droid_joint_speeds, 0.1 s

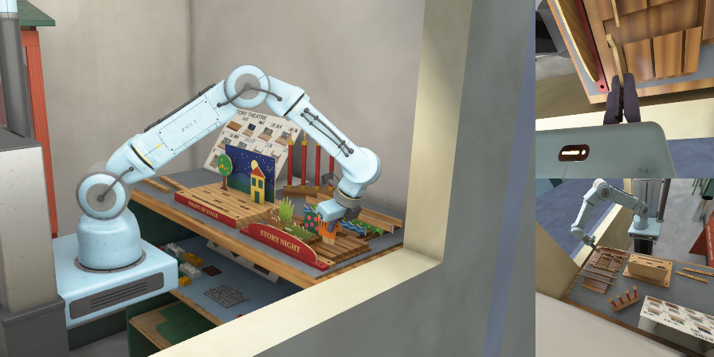R joints 36 48 -6 83 3 79 14, 526 -296 98, 1 42 -91, 100 -2 1, 3. Torso joints 585. Camera -467 -1150 603, 64 71 -28, 75 -67 1

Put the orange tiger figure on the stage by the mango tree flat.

[-0.16, -0.47, -0.03, 0.21, -0.06, 0.11, 0.14, 1.00, 0.000]
